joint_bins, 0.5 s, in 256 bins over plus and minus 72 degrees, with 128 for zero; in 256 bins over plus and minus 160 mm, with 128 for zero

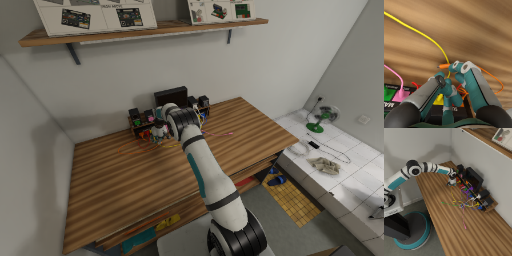R joints -4 60 63 8 51 -60, 765 74 49, 8 12 -99, 51 85 14, 35, tips 0 28 100, 15 -5 146, 14 20 147, -15 19 147, -15 -5 147. Torso joints 683. Base. Camera 20 153 835, 67 -30 -68, -41 -91 0

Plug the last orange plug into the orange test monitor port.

123 128 128 114 127 227 57 128 128 128 128 128 128 128 128 128 128 128 128 128 128 128 128 128 128 128
